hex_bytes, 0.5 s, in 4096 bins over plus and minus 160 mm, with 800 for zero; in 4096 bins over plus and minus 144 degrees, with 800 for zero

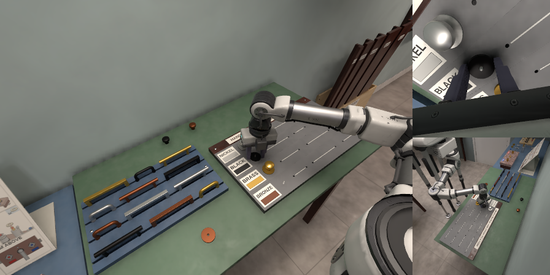R 133 579 465, -1 100 -1, 100 1 7, 41. Base. Camera 613, -6 71 70, 100 8 0

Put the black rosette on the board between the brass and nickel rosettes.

8007FF81C80080080087F800800800
